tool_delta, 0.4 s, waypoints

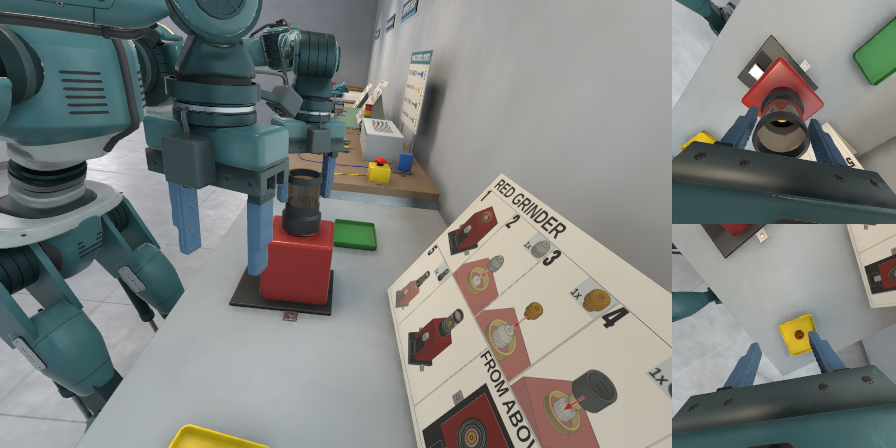R -90 175 288, 1 100 0, 94 -1 -34, 66. L -32 208 550, 0 100 -1, 86 1 50, 70. Base. Camera 408, 5 43 90, 99 -11 0

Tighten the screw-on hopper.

R500500500500500500500 L500500500500500451453 B500500500
